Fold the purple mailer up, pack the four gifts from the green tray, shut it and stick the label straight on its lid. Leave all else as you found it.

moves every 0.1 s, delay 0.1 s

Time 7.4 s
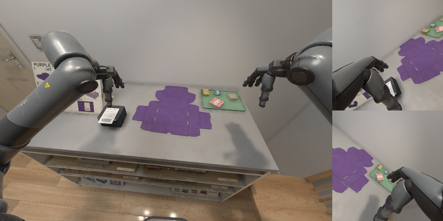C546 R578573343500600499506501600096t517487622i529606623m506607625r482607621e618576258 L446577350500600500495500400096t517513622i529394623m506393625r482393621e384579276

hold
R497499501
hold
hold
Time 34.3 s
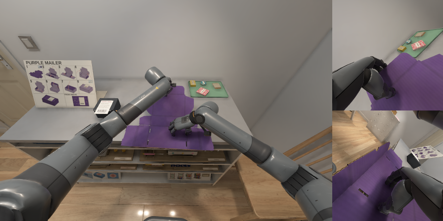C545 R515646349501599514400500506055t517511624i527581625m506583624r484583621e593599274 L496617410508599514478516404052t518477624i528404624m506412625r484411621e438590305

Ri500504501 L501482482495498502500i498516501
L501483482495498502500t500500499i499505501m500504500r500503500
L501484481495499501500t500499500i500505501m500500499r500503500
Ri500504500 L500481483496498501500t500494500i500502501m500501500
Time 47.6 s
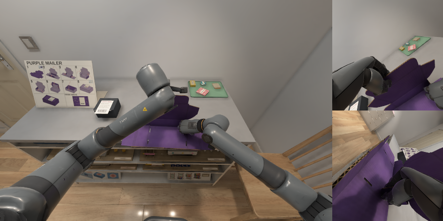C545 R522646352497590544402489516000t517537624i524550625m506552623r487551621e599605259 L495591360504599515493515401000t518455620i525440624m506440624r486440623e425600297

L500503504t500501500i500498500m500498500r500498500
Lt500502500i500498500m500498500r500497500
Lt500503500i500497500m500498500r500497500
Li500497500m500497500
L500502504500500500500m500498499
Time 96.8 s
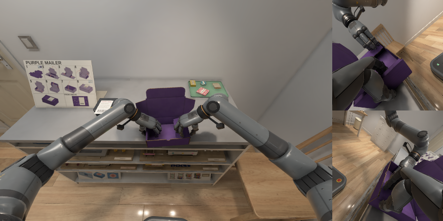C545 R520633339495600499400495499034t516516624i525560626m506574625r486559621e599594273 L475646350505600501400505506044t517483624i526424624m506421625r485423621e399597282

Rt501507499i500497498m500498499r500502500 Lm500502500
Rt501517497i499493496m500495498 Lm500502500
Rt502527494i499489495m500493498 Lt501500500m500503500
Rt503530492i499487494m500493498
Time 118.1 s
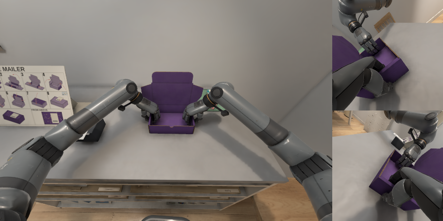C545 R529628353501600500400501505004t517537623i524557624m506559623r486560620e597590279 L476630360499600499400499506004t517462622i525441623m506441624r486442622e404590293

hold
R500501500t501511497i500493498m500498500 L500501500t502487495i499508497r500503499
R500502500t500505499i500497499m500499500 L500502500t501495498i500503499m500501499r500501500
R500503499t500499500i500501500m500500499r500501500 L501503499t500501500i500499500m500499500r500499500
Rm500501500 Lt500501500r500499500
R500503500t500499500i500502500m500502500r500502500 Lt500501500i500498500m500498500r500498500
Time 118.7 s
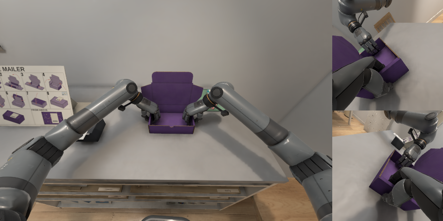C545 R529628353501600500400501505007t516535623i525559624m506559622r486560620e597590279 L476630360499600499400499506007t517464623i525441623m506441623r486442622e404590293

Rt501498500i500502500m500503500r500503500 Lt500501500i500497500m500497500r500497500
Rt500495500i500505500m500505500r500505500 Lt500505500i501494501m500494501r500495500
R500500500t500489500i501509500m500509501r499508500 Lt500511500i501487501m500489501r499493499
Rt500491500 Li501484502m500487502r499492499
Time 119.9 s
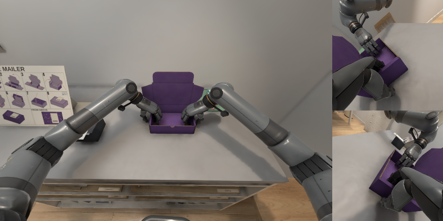C545 R529628352501600499400501505031t517523623i526571625m506571624r485571621e597590279 L476629360500600499400500506039t517478624i527420625m506425625r485428621e404590292

R503457497500502500500t500493500i501506500m500506500r499506500 L500458498i500503500m500499500
R508457496499504500500t500490500i501510500m500510500r499510500 L499456497i499508500m500504499
R521464498497509500500t500485500i501515500m500515500r499513500 L500469498m500505499
R536473502496514500500t500483500i502517500m500517500r499515500
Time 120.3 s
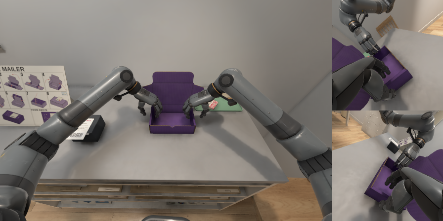C545 R532611351501600499400501510049t517514623i527580625m506580625r484580621e600585280 L476613359499600499400499507043t517481624i526422625m506422625r485425621e402585294

R543481507495518500500t500484501i502517500m500518500r498518500 Li500502500m500502500
R542486512495519500500t500485500i501512500m500516500r499513499
R540490519496519500500t500490499r499510499
R537494524497518500500i500502500r499506500 L499500500
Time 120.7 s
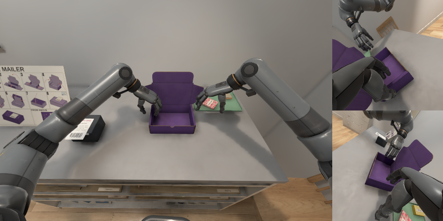C545 R549603355500600492406502535091t517493624i528600625m506602625r483599621e606580276 L476612359499600499400499507040t517482624i526425625m506425624r485425621e402584295

R535499530498518499500i500503500
R534503534498519499500r500501500
R532506538499519499500
R530508540500519499500
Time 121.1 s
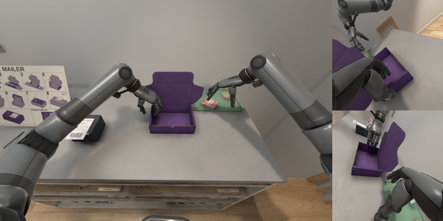C545 R564603368497599489420505560096t516490623i529603624m506604625r482604621e606577277 L476612359499600499400499507040t517482624i526425625m506425624r485425621e402584295

R528511542500519498500
R527512543501519498500
R525513544502519498500
R523514543502519498500
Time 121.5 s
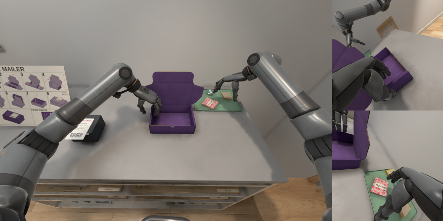C545 R576607386495599489440506579096t517490623i529603624m506604625r482604621e600574286 L476612359499600499400499507040t517482624i526425625m506425624r485425621e402584295

R521514541503519497500
R519513538503519496500
R518511534504519496500
R517509530505519496500
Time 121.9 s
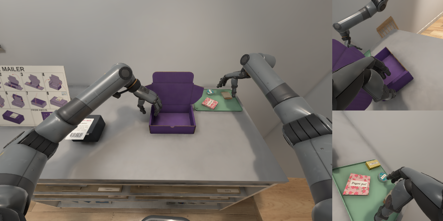C545 R585613403496600492465506593096t517490623i529603624m506604625r482604621e589570296 L476612359499600499400499507040t517482624i526425625m506425624r485425621e402584295

R516506523505518496500
R514502516505517496500
R509501509504512497500
R504501504
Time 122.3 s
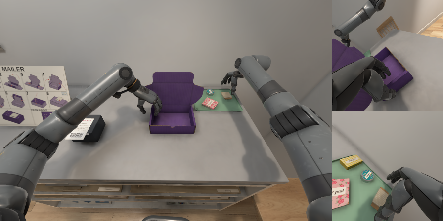C546 R592615412499600499490501599096t517490623i529603624m506604625r482604621e582567301 L476612359499600499400499507040t517482624i526425625m506425624r485425621e402584295

hold
hold
hold
hold
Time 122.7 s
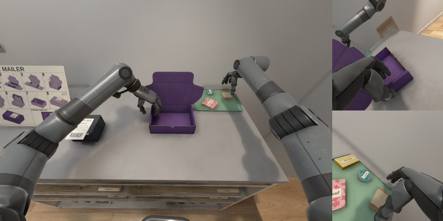C545 R592615413500600500492500600096t517490623i529603624m506604625r482604621e581568301 L476612359499600499400499507040t517482624i526425625m506425624r485425621e402584295

L500499499
L500498498
L500497497
hold
hold
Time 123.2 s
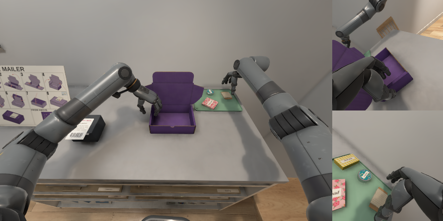C545 R592615413500600500492500600096t517490623i529603624m506604625r482604621e581568301 L476611358499600499400499506040t517482624i526425625m506425624r485425621e402584295

hold
L501510498501497500500t500495500i500505500m500505500r500505500
L502520497501494499500
L501525498501495499500t500495500i500505500m500505500r500505500
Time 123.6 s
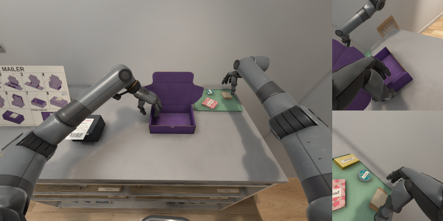C546 R592616413500600500492500600096t517490623i529603624m506604625r482604621e581568301 L476614358499600499400499504035t517479624i526428625m506428624r485427621e401585294

L501523499t500495500i500505500m500505500r500505500
L500515499t500495500i500505500m500505500r500505500
R500500500 Lt500495500i500505500m500505500r500505500
L500500500t500495500i500505500m500505500r500505500
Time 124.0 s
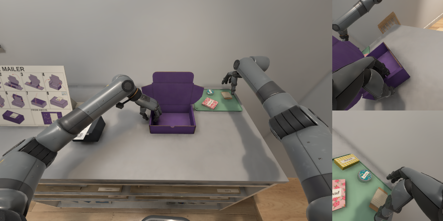C546 R592615413500600500492500600096t517490623i529603624m506604625r482604621e581568301 L477622357500600500400500500023t517474624i525434625m506434624r486434621e401588291

Lt500495500i500505500m500505500r500505500
Lt500495500i500505500m500505500r500505500
Lt500494500i500505500m500505500r500505500
Lt500494500i499505500m500505500r500505500
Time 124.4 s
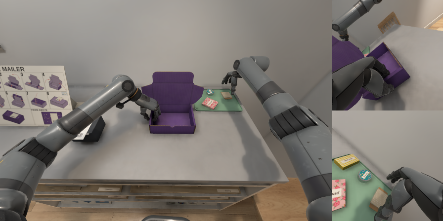C545 R592615413500600500492500600096t517490623i529603624m506604625r482604621e581568301 L477622357500600500400500501011t517468624i525440625m506440625r486440621e401588291

Lt500494500i499506500m500505500r500505500
Lt500496498i500502499m500501499r500502500
Lt501489496i500505498m500502498r500502499
Lt502481493i499508496m500504497r500504499
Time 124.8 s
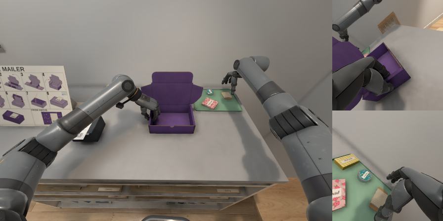C545 R592615413500600500492500600096t517490623i529603624m506604625r482604621e581568301 L477621357500600500400500501007t517466624i524443625m506442625r487443622e401588291

Lt502480493i499510496m500505498
R501500499 Lr500504499
R503500498500501500500 L499499500r500504498 B500500503
R506500497 L497499499500499500500 B500500507
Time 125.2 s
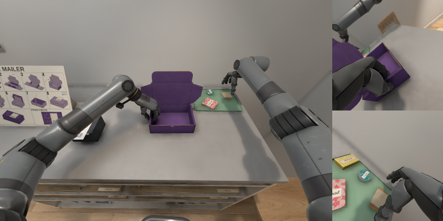C545 R593615412500600500492500600096t517490623i529603624m506604625r482604621e582568301 L477622357500600500400500501004t517464624i524443625m506443624r487443622e401588291

R507500496500501500500 L493500499500498500500 B500500512
R508500495500501500500 L490500499500498500500 B500500516
R510500494500502500500 L490500499500498500500 B500500520
R514500492500503500500 L492500498500498500500 B500500521
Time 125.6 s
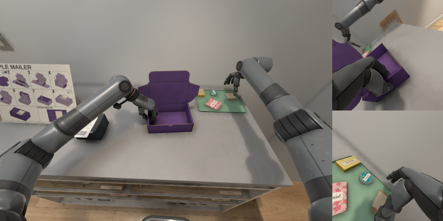C545 R596615411500600500494500600096t517490623i529603624m506604625r482604621e585569298 L474621357500600500400500498004t517464624i524443625m506443624r487444621e399588290

R518500490500503500500 L495500498 B500500520
R523499488500503500500e518501488 B500500518
R524500487500503500500 L503499500 B500500515
R522500487500503500500 L505499501500501500500 B500500512
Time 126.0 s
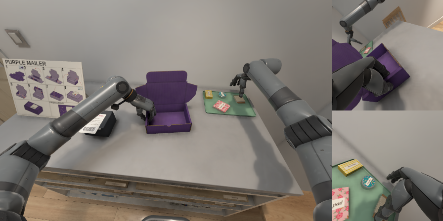C545 R604615406500600500498500600096t517490623i529603624m506604625r482604621e591571294 L472622357500600500400500497004t517464624i524443625m506443624r487444621e398588288

R518501489500503500500 L507499501 B500500508
R515500491 L508500501500502500500
R512500492500502500500 L508500501
R511500493 L508500501500502500500
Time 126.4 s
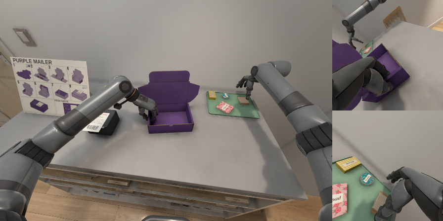C545 R612616402500600500502500600096t517490623i529603624m506604625r482604621e596572290 L475622357500600500400500499004t517464624i524443625m506443624r487444621e399588289

R506500496 L506500501
R503499498
R501500499500501500500 L500500500
hold
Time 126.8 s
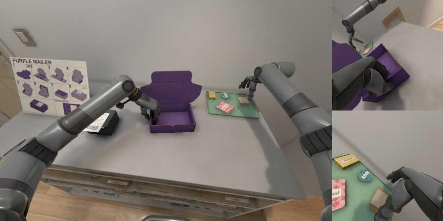C545 R614616400500600500503500600096t517490623i529603624m506604625r482604621e598572288 L477622357500600500400500500004t517464624i524443625m506443624r487444621e401589291

hold
hold
L499500499500502500500
L498500499500504500500
L498499499500506500500
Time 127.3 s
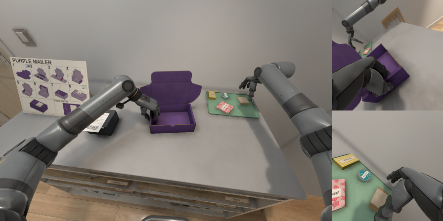C545 R614616400500600500504500600096t517490623i529603624m506604625r482604621e598573288 L476622357500600500400500502004t517464624i524443625m506443624r487444621e401589291

L498499499500506500500
L498500499500505500500
L498500498500505500500t501486495i499508497m500503499r500501500
Lt500495499i500503499m500501500
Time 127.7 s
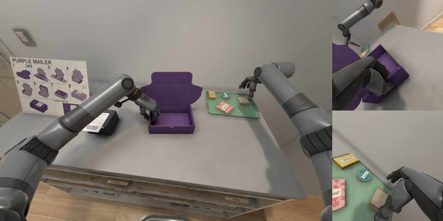C545 R614616400500600500504500600096t517490623i529603624m506604625r482604621e598573288 L476622357500600500401500510004t517464624i524442625m506443624r487445621e401588292

Lt500501500i500499500m500499500r500499500
Lt500501500i500499500m500499500r500499500
Lt500502500i500498500m500498500r500498500
Lt500502500i500498500m500497500r500497500
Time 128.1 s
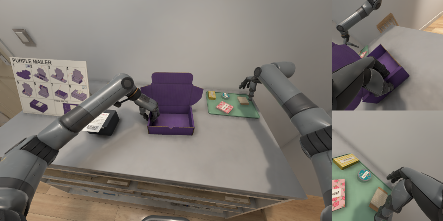C545 R614616400500600500504500600096t517490623i529603624m506604625r482604621e598573288 L475622357500600500401500512008t517466624i525440625m506442625r487444621e401588292

Lt500504500i500496500m500496500r500496500
Li500497500r500496500
Lr500496500
Lm500499500
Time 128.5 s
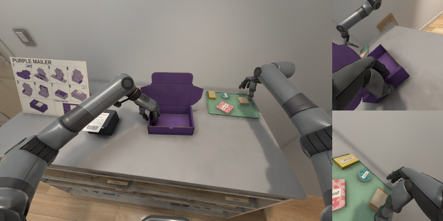C545 R614616400500600500504500600096t517490623i529603624m506604625r482604621e598573288 L475622357500600500401500512016t517469624i525437625m506438625r486439621e401588292

L501500500500501500500t500501500i500499500m500498500r500497500
Lt500504500i500496500m500495500r500495500
hold
hold
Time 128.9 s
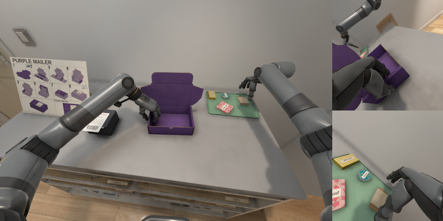C545 R614616400500600500504500600096t517490623i529603624m506604625r482604621e598573288 L476622357500600500401500513021t517472624i525434625m506434625r486434621e402588292

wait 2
L500499499t500502500i500499500m500499500r500498500
L500495499t500507500i501493500m500493500r499493500
L500489499t500508500i501493500m500493500r499492500
L500479498
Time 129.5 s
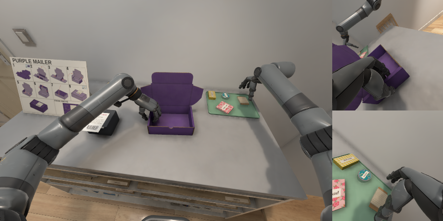C545 R614616400500600500504500600096t517490623i529603624m506604625r482604621e598573288 L476621356500600500401500513028t517476624i526431625m506431625r485430621e402588292

L499473497r500498500
L499480498m500499500
hold
hold
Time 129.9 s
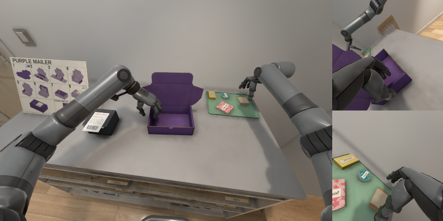C545 R614616400500600500504500600096t517490623i529603624m506604625r482604621e598573288 L476612356500600500401500513039t517482624i526426625m506425625r485425621e401585293

hold
hold
R504510502t500503501i500497501m500498500r500497500
R507520504t500505501m500499500
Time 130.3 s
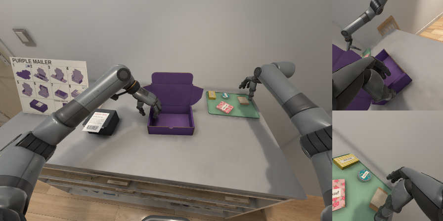C546 R614616400500600500504500600096t517490623i529603624m506604625r482604621e598573288 L476612356500600500401500513040t517482624i526426625m506425625r485425621e401585293

R506524504t500509502i500495501m500498500
R503520503t500501500i500501500
R501518501t500497499i500501499m500498500
R500514500t500496499
